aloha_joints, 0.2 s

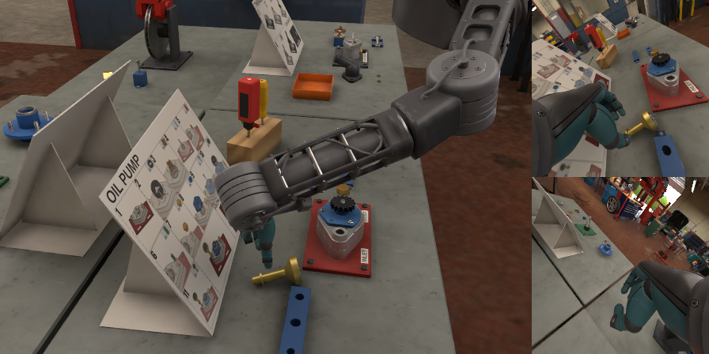R joints -1 72 28 126 72 -89 25, 441 -417 388, 1 -1 -100, 100 2 1, 13, tips 17 27 107, 17 67 108, 6 43 74, -10 41 66. L joints 58 55 -71 52 116 -88 -100, 505 454 83, -16 1 -99, 4 100 0, 36, tips 15 -21 124, 24 -72 125, 6 -72 125, -10 -40 66. Torso joints 429. Base. Camera 634 1138 655, -16 -84 -52, -98 18 1
[1.017, 0.966, -1.243, 0.912, 2.030, -1.528, -1.747, 0.37, 0.015, -0.021, 0.124, 0.024, -0.072, 0.125, 0.006, -0.072, 0.125, -0.010, -0.040, 0.066, -0.010, 1.251, 0.488, 2.198, 1.258, -1.559, 0.437, 0.13, 0.017, 0.027, 0.107, 0.017, 0.067, 0.108, 0.006, 0.043, 0.074, -0.010, 0.041, 0.066, 0.429, 0.000, 0.000, 0.000]

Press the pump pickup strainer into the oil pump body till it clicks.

[1.017, 0.967, -1.243, 0.912, 2.030, -1.528, -1.747, 0.38, 0.015, -0.022, 0.124, 0.023, -0.072, 0.125, 0.006, -0.072, 0.125, -0.010, -0.040, 0.066, -0.010, 1.251, 0.487, 2.198, 1.258, -1.559, 0.438, 0.13, 0.017, 0.027, 0.107, 0.017, 0.067, 0.108, 0.006, 0.043, 0.074, -0.010, 0.041, 0.066, 0.429, 0.000, 0.000, 0.000]
